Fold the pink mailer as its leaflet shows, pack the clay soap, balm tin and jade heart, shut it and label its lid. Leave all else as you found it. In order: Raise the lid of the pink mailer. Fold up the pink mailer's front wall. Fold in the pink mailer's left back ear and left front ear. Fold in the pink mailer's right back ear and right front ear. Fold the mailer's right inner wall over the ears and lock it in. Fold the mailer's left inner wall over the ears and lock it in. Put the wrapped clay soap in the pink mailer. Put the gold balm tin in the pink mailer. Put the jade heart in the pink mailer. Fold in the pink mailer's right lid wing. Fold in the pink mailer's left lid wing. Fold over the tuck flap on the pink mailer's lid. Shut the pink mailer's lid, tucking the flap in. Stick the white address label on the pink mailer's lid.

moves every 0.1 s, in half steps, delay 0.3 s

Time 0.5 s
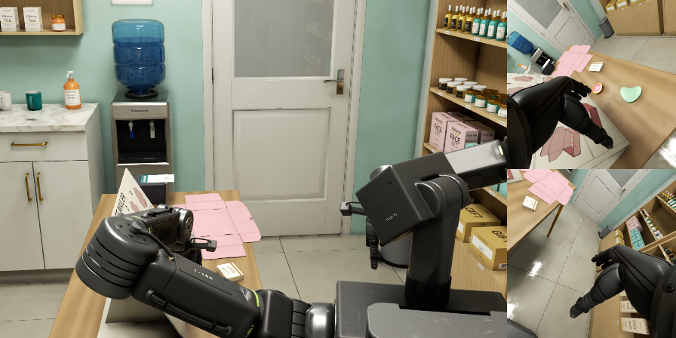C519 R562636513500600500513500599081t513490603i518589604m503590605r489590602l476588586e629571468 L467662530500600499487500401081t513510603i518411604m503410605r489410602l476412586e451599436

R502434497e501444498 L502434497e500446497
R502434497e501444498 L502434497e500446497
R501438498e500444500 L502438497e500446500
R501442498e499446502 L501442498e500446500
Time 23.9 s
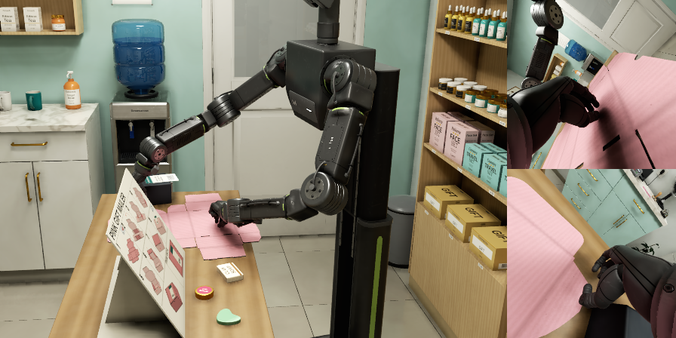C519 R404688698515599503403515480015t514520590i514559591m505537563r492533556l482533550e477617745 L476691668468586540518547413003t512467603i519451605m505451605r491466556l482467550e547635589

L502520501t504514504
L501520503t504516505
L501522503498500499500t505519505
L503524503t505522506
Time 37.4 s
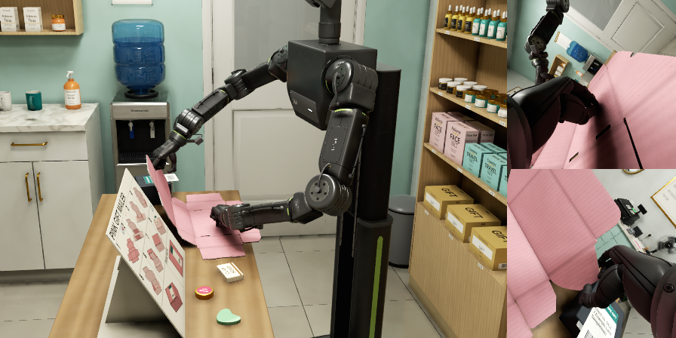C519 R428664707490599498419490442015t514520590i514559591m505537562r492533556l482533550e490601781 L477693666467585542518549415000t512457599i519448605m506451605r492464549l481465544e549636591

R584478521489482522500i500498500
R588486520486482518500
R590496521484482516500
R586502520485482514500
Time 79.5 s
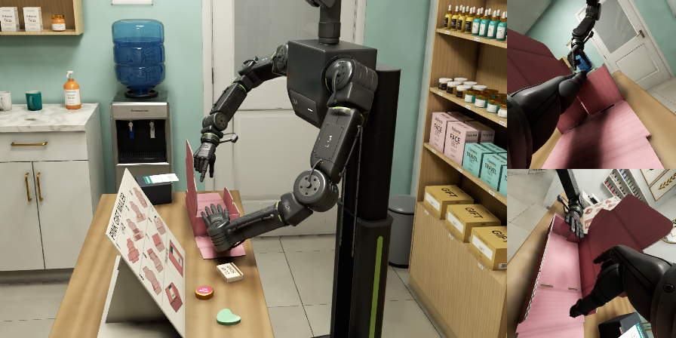C519 R463668712494598482467481407060t513489603i512589604m506537562r492534556l482533551e504589795 L478691653500578563525561424023t540411562i523379581m504371586r485378582l468397573e541634592

R478538554492536498500e546532507 Ll496504503
R476536547494540498500e526522504
R472534533492544498500e502516494 Ll496503503
R470534515494548498500
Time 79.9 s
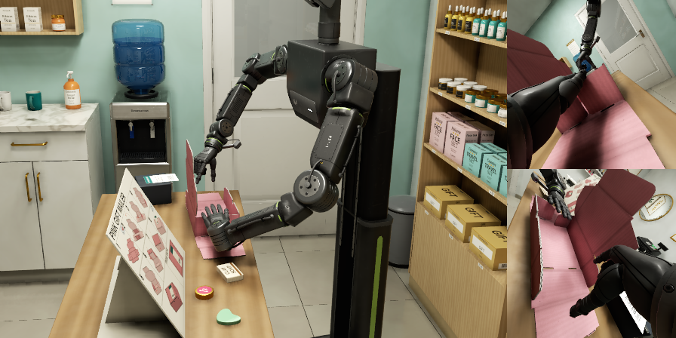C519 R460675722492597478446477419060t513489603i512589604m506537562r492534556l482533551e509591796 L478692653500578562525561424023t539410562i523379581m504371586r485378582l468399574e542635592

R469532498497550497500 L508526502t507506505l497503503
R470528484497550497500 Ll497504504
R476524471497544497500 Lt508506506
R491520451499532497500 Lt508506506
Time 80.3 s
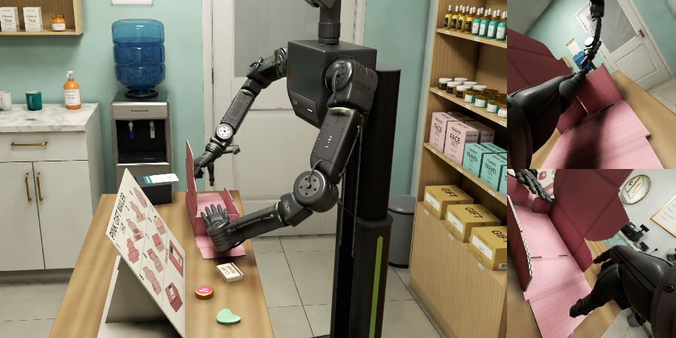C519 R456681727487596476428474436060t513489603i512589604m506537562r492534556l482533551e509594795 L478692653500578562525560424022t539410561i523379581m504371586r485378582l467397571e541634592

R505512441501514498500 Lt509506506l497505505
R521508454503490503500 Lt508506506
R533506477504472506500 Lt508506506
R541504496505460510500
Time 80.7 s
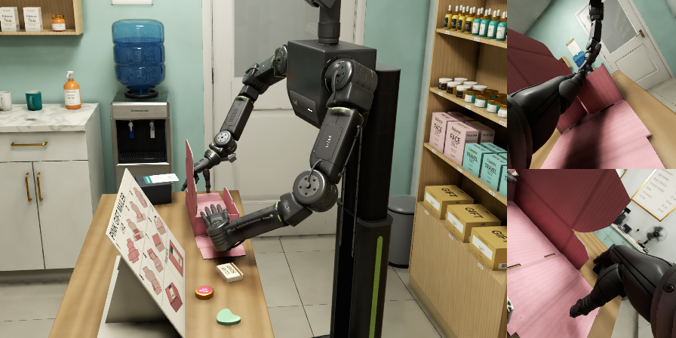C519 R452685722484596477415475454060t513489603i512589604m506537562r492534556l482533551e506600791 L478692653500578562525560424022t538410561i523379581m504371586r485378582l467396571e541634592

R544504502506454513500i501500500
R542504495506452514500
R534504486508452515500 Lt508506507
R526502473505452516500 Ll496505505
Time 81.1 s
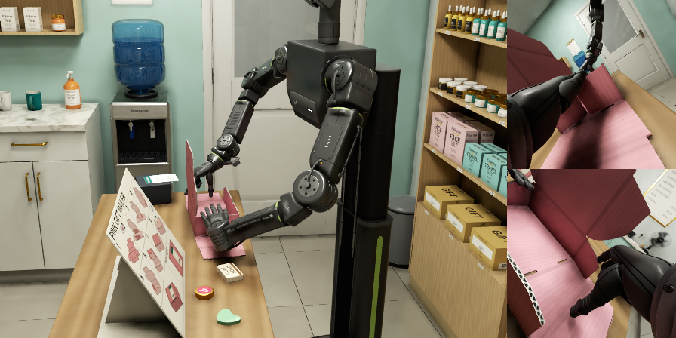C519 R457685718483596477423473442061t513489603i512589604m506537562r492534556l482533551e507600792 L478692653500578562525560424022t538410561i523379581m504371586r485378582l467397571e541634592

R517500461505452516500e536544493 Lt508507507
R505502453505452516500i502499500e563576480 Lt507507507
R493502449507454517500i503500500e560586469 Lt508508506
R477502453508458520500 Lt510507505l497506506
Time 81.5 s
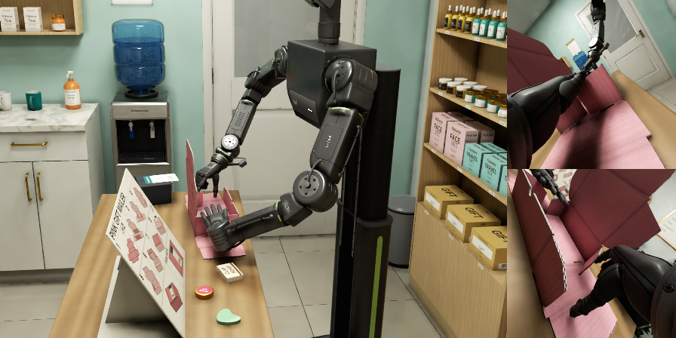C519 R462686715481595476444469423061t513490603i512589604m506537562r492534556l482533551e511603792 L478692653500578562525560424022t537410562i523379581m504371586r485378582l467396571e541634592

R470502457506462519500
R471500465504472514500i501503499 Lt514507505l497506506
R481500488503480509500 L508526501l497506506
R493498535504482501500i500502499
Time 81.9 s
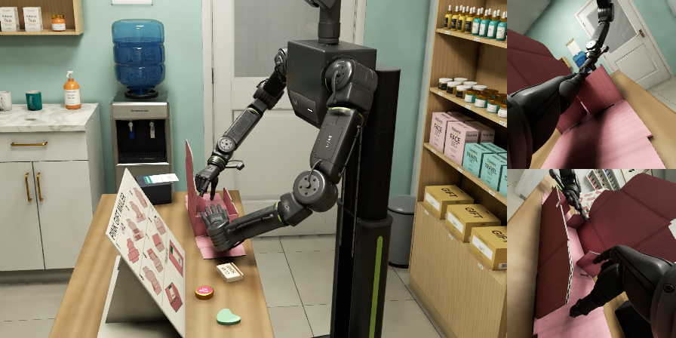C519 R461686708478594474469468411059t513490603i514587604m506537562r492534556l482533551e518615786 L478692653500578562525560424023t534411563i523379581m504371586r485378582l466396571e541634592

R505496582506478496500i499500500
R515488610506474489500i499497501
R526480616505470485500 Lt510506504l497507507
R546472610504470480500i499500500
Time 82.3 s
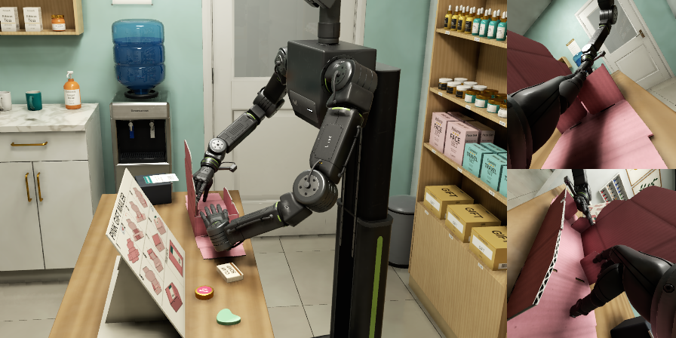C519 R458686708477594473483469407060t513490603i514589603m506537562r492534556l482533551e518617786 L477692653500578562525560424023t538411563i523379581m504371586r485378582l466396571e541634592

R567468597505472478500i499502499 Lt511506504
R590472580504476480500e516416547
R598486553503482484500i500502500e519428538 Lt510506505
R586518507
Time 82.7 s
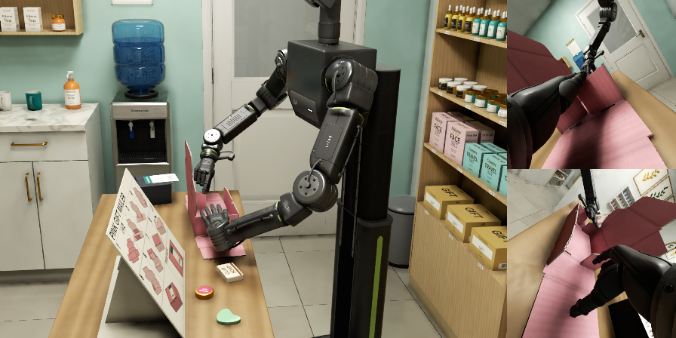C519 R463683727489596473496472404059t513490603i513587604m506537562r492534556l482533551e521607792 L478692653500578562525560424023t538411562i523379581m504371586r485378582l466397571e541634592

R555538467 Lt509507505l498506506
R503534453
R462518454501498498500 Lt510507505
R441502456
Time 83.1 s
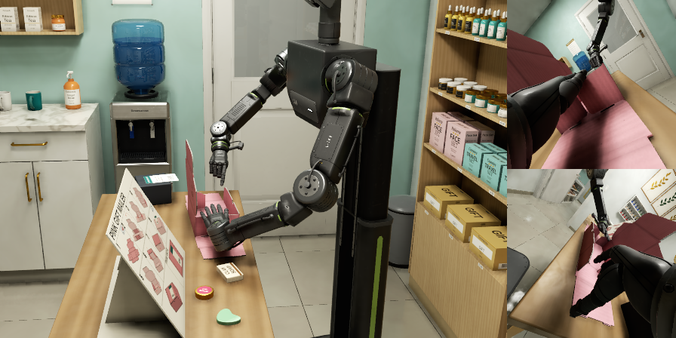C519 R478682734499596473503473404061t513490603i513590604m506537562r492534556l482533551e524601796 L478692653500578562525560424023t540410562i523379581m504371586r485378582l466397572e541634592

R445498451
R456498440500496500500
R473498434500494500500i498501499 Lt509507506
R491498430500490500500
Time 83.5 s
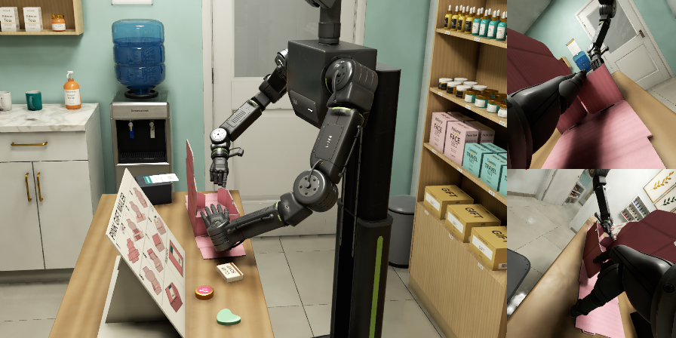C519 R473685727500596473504473404060t513490603i514588604m506537562r492534556l482533551e520608792 L478692653500578562525560424023t540411562i523379581m504371586r485378582l467397572e541634592

R508498431502490501500
R522500440500490500500i499505498
R527500454500490500500 Lt508507506
R525500468i500507497
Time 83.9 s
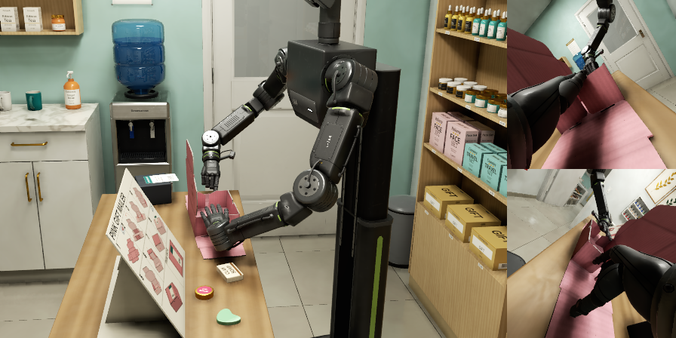C519 R469685717501596474507474404059t513490603i513585605m506537562r492534556l482533551e516614787 L478692653500578562525560424023t541411562i523379581m504371586r485378582l467397572e541634592

R512500489e496496501 Ll497505505
R488498519500504500500i501506497
R467498550500508500500 Lt508506506
R465500577500512500500i501506498
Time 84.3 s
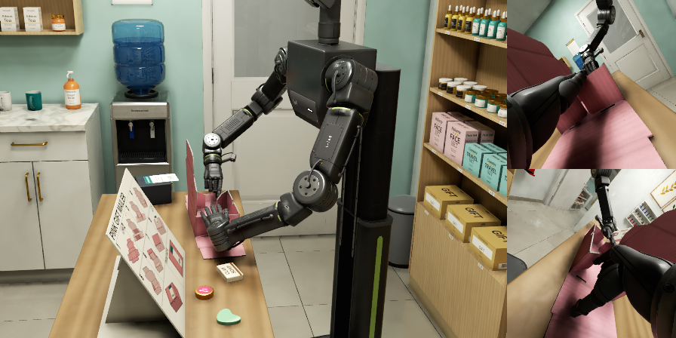C519 R473685709503596474512474404060t513489603i512587604m506537562r492534556l482533551e515615786 L478692653500578562525560424023t540411562i523379581m504371586r485378582l467397572e541634592

R473500582500512500500 Ll496506505
R487500559i501501499
R495500530i500498501 Lt508507506
Ri500497501 Lt509507506l497506506
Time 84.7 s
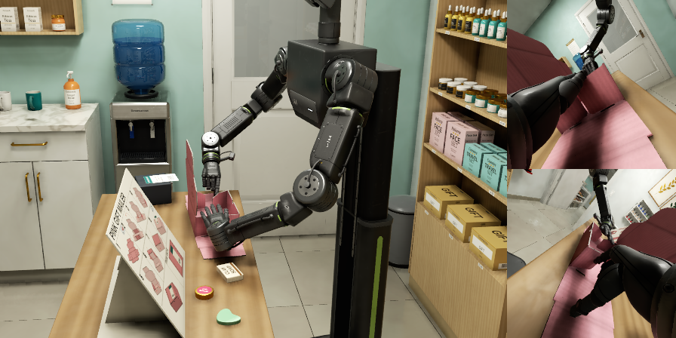C519 R469685718502596474508473404062t513489603i512591603m506537562r492534556l482533551e516612788 L478692653500578562525560424023t540411562i523379581m504371586r485378582l467397571e541634592

Ll497506506
hold
Lt510507506l497506506
Lt510508506
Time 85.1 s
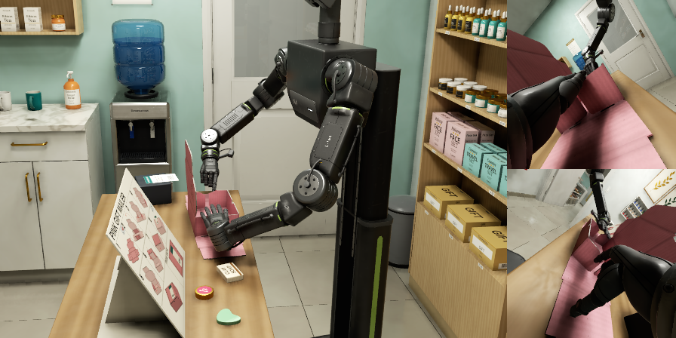C519 R468685724501596473505473404061t513490603i513590603m506537562r492534556l482533551e517611789 L478692653500578562525560424023t539410562i523379581m504371586r485378582l466397571e541634592

hold
R503500497 Lt510508506l498506506
hold
hold
Lt510507505
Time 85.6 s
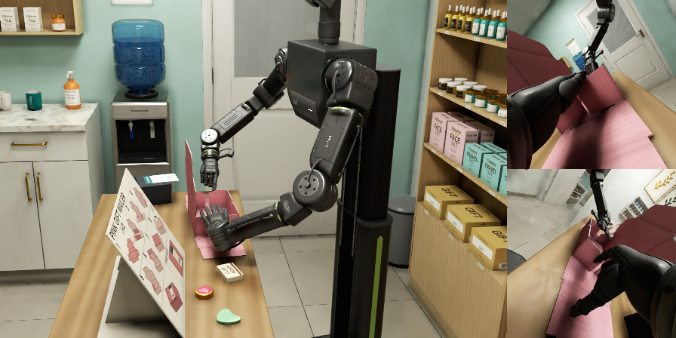C519 R468685724501596474505474404061t513490603i513589604m506537562r492534556l482533551e517611789 L477692653500578562525560424023t539411562i523379581m504371586r485378582l466397572e541634592

hold
hold
R483506513504502501500t500507501i500493501 Lt509506505l498505505
R465512531506504500500t500511498i500486495
R450518545508506501500t500515493i500483489
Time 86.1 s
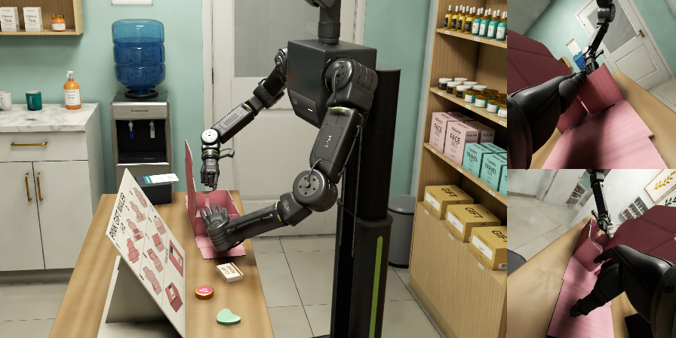C519 R468685723501596474505474404061t513490603i513589604m506537562r492534556l482533551e517611790 L477692653500578562525560424023t539411562i523379581m504371586r485378582l466397572e541634592

R446522550508506501500t500514487i500487487 Lt508506505
R445522552508508501500t500511489i501490492
R449520549508506501500t500510493i501490497
R462514534506506500500t501510498i501493500 Lt508505505
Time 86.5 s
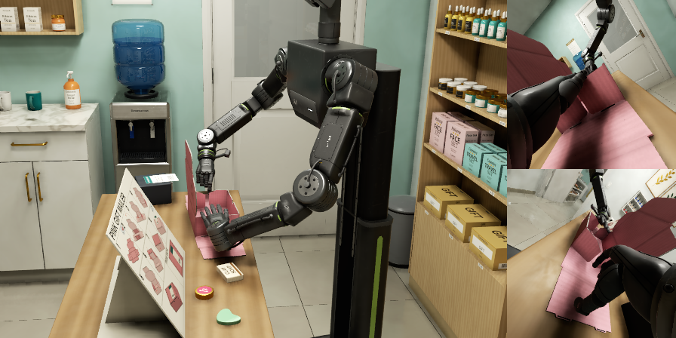C519 R462688730500597477503477403035t513505597i513570594m506537562r492534556l482533551e515612788 L478692653500578562525560424023t540411562i523379581m504371586r485378582l467397572e541634592

R479508519t500506499i500495500
Ri500497500
R498500499502500501500 Lt508506505
Lt508506505
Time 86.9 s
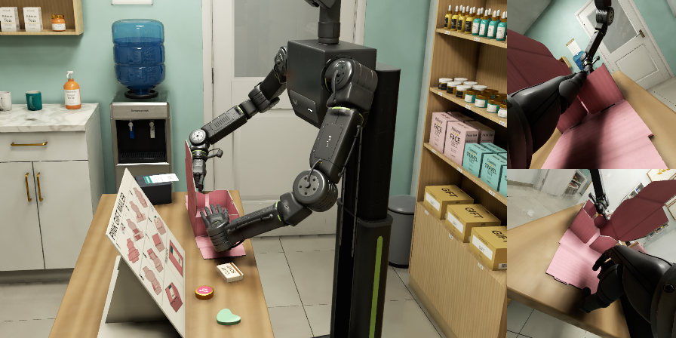C519 R455691736500598480500480402019t514517591i514561592m506537562r492534556l482533551e512614785 L478692653500578562525560424022t540410562i523379581m504371586r485378582l467397571e541634592

Rt501502500
R500502500t501500500i500498499r500500499l500500499 Lt511508505
R500510500t501503499i501495498m500500499r500500498l500500498 Lt512508505
R498516499t500499500i500499500m499500500r500500499l500500499 Lt513509506l497505505
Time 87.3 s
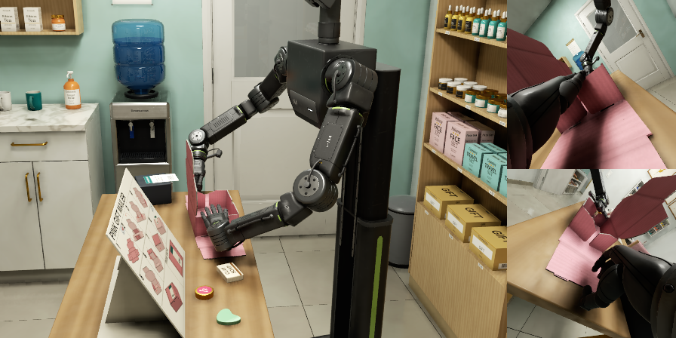C519 R455691736500598481500481402017t513518590i514559592m506537562r492534556l482533551e512614785 L478692653500578562525560424022t538410562i523379581m504371586r485378582l467397571e541634592

R499524497t500501500i500502501
R499522496m500500501r500500501l500500501 Lt511508506l496506506
R503514490
R503506484
